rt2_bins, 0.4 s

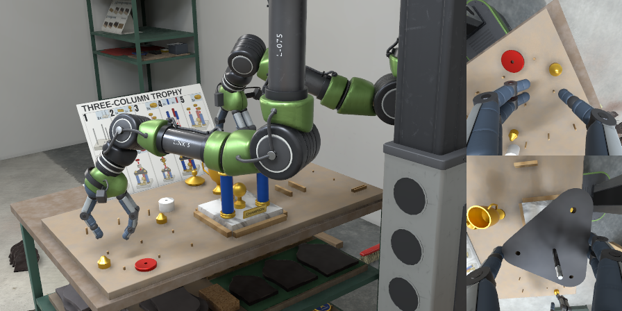R 448 76 214, 0 -1 -100, -100 1 0, 125, tips 0 -71 146, 12 71 147, -12 71 147. L 428 423 90, -1 -2 -100, 58 81 -2, 44, tips 0 31 145, 12 -30 146, -12 -30 147. Base. Camera -659 840 638, 78 -54 -32, -58 -82 -4

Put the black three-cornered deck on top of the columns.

0 128 128 128 128 128 128 32 128 128 128 128 128 128 128 128 128 126 139 116 128 127 128 166 128 128 128 128 128 128 128 128 128 128 128 128
